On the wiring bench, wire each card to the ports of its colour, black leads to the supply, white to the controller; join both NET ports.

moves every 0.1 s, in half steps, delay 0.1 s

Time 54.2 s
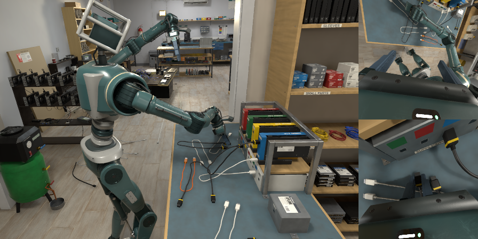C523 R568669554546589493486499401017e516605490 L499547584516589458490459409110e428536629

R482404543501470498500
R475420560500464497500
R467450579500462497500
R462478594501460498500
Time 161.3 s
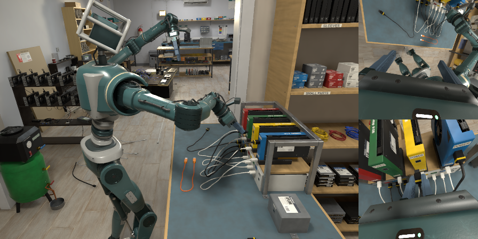C523 R572623498569573500499501400017e507572428 L499547584516589458490459409110e428536629

R501500498
R505500497
R510498495
R511498496
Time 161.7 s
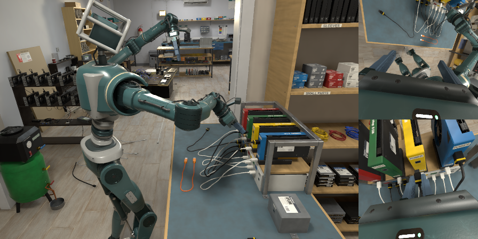C523 R573623497569573500499501400017e506572428 L499547584516589458490459409110e428536629

R511498496502502501500
R508498496
R508498496
R510498495
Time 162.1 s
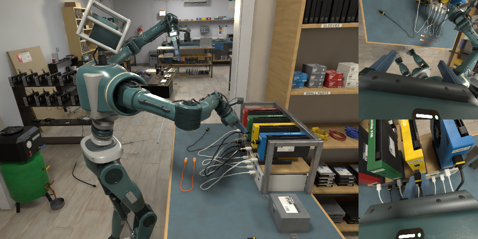C523 R575622496568573500499502400017e507572428 L499547584516589458490459409110e428536629

R511498496
R510498498
R510500501
R511500499
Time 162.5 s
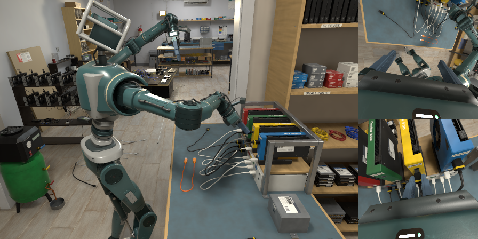C523 R577622496568573500498502400017e507572429 L499547584516589458490459409110e428536629

R511500499
R511500499
R514500499
R518500500
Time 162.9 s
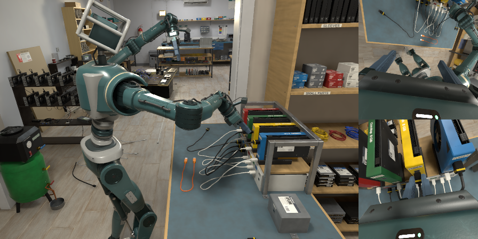C523 R579622496568574500499502400017e507572429 L498547584516589458490459409110e428536629

R521500500
R524500499
R525500498
hold
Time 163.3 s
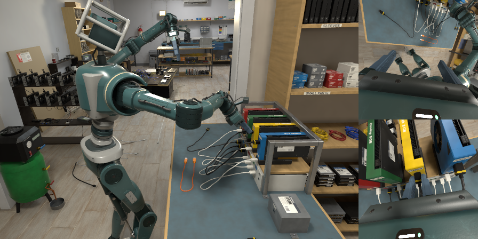C523 R580622496567574500499502400017e508572430 L498547584516589458490460409110e428536629

R517500499
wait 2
R508500499
R500500500
R498500499
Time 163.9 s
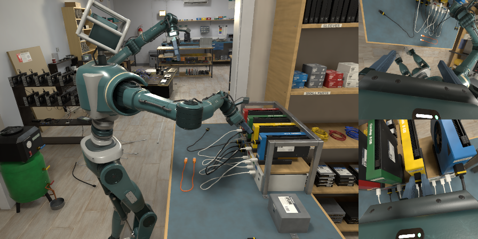C523 R580622496567574500498502400017e508572430 L498547584516589458490459409110e428536629

hold
hold
R500500500500500500510
hold
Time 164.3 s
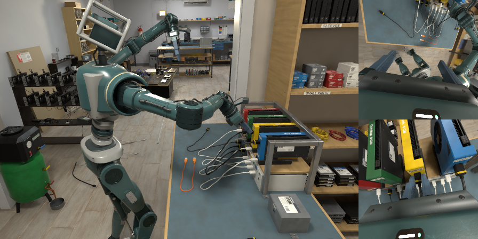C523 R580622496568573500498502400017e508572430 L499547584516589458490459409110e428536629

hold
hold
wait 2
R487492502
R472482508
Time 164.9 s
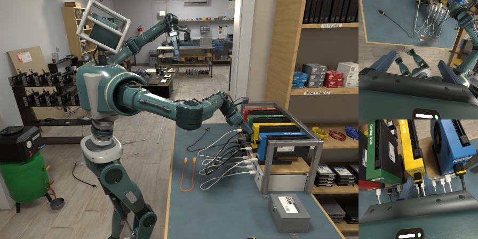C523 R580622496568573500498502400027e507572430 L499547584516589458490459409110e428536629

R452470532499494502500
R433466564499486502500
R440480596499480504500
R457500613498476506500e545504562
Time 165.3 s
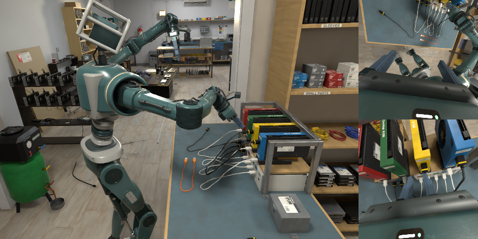C523 R570616503568574504504501400027e508572430 L499547584516590458490459409110e428536629

R469510620498472506500e547502574
R473512621500470506500e542504577
R470512622499468507500e536506575
R469512620498466506500e532504583
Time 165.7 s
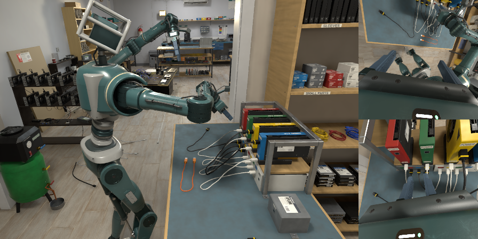C523 R562617526563576514521501402027e518573446 L499547584516590458490459409110e428536629

R470514622498466506500
R471512620498466506500
R471510617496464505500
R471512617496464505500
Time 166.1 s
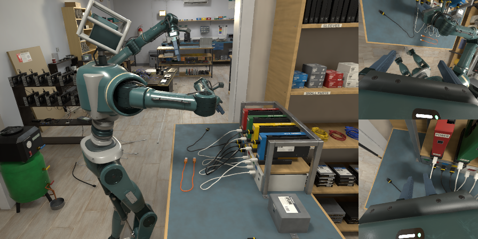C523 R555620556552580529548501412027e524574465 L499547584516589458490459409110e428536629

R471512617496466505500e505502590
R470516619496466505500e498500595
R471532612496468505500
R473556600496468505500
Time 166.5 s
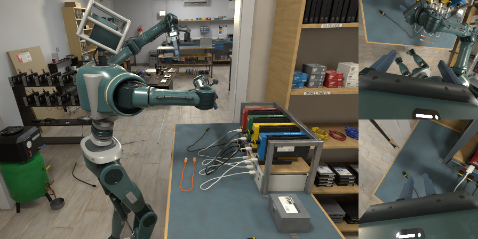C523 R548623582540583539570500428027e525575486 L499547584516590458490459409110e428536629

R481582578496470502500
R488602558496472502500
R492614538496474502500e477548543
R494616526496478502500
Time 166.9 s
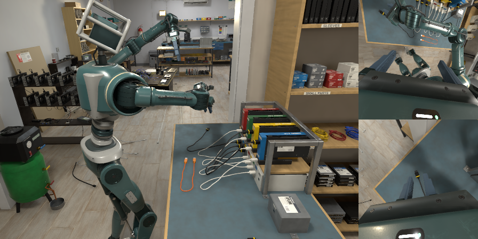C523 R543640601528586544585500447027e520584503 L499547584516590458490460409110e428536629

R496594517497484500500
R497570510
R500540506500496500500
R502518501
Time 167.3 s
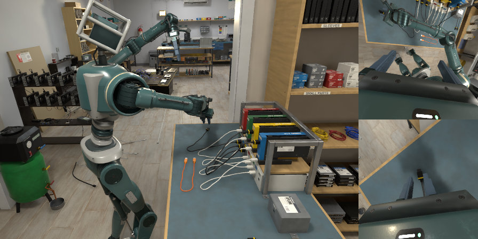C523 R542661606522587545591500458027e515593510 L499547584516590458490459409110e428536629

hold
R498502499
hold
hold
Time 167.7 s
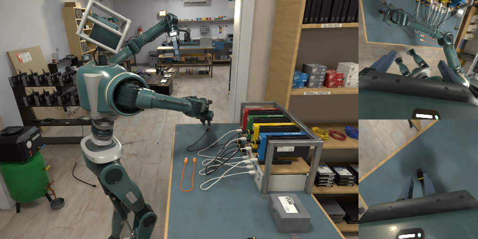C523 R542663606521587545591500459027e514594511 L499547584516590458490459409110e428536629

hold
R506512502
R509526505499502502500
R506536505
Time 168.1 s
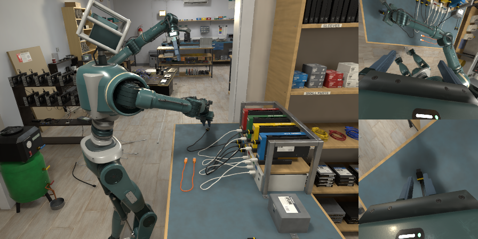C523 R543665606521587545591500458027e513595512 L499547584516590458490459409110e428536629

R503538505499500502500
R502530501
R500514500
R500504500
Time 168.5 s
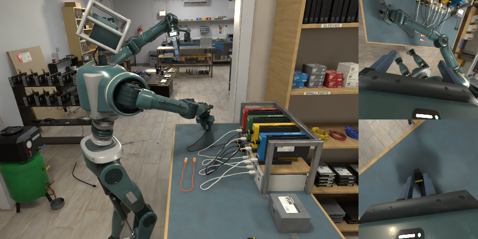C523 R543672607520588544591500458027e510599516 L499547584516589458490459409110e428536629

hold
R500500500500500500473
hold
hold
hold
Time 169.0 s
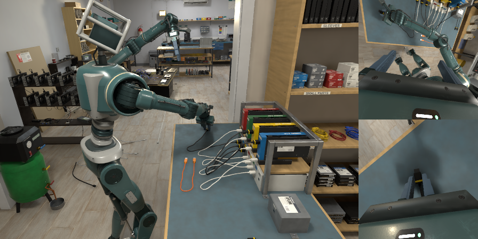C523 R543672607520587544591500458018e509599516 L499547584516589458490459409110e428536629

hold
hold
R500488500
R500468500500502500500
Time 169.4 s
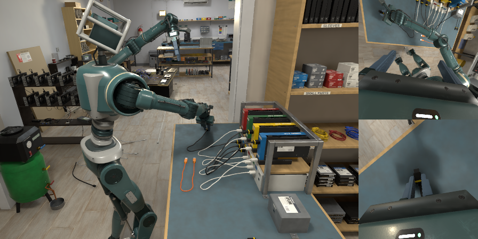C523 R543672607520587544591500458017e509599516 L499547584516589458490459409110e428536629

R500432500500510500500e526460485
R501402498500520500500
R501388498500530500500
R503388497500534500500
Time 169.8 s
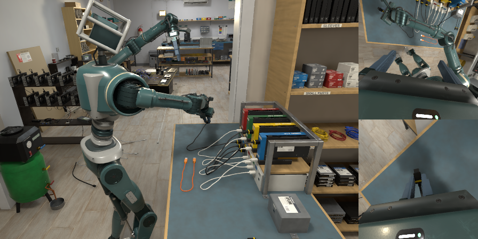C523 R544655607525587542586500448018e514592513 L499547584516589458490459409110e428536629

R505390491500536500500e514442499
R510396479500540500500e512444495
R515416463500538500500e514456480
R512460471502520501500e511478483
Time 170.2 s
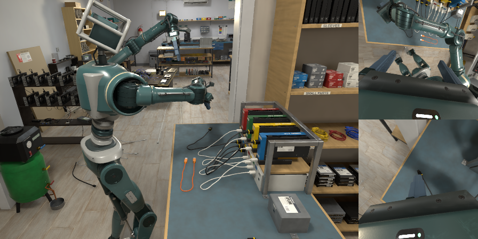C523 R545634605535587534570500428000e518579511 L499547584516589458490459409110e428536629

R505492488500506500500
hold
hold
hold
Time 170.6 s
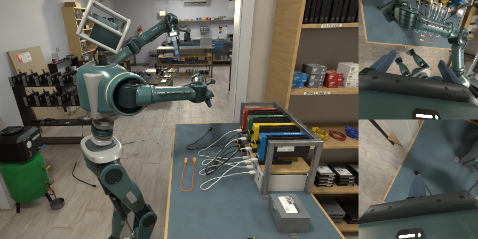C523 R546628601539587531563500422000e519576509 L499547584516589458490459409110e428536629

R502512501500496500526
R500530506500490500500
R501562511500478500500
R503590515499464502500
